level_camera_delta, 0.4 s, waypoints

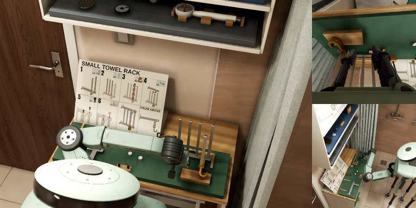R 115 1269 982, 19 88 44, -94 4 33, 44. Base. Camera 1375, 1 69 72, 100 -1 0

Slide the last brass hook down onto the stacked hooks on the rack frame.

R371504588512489501500 B500500500
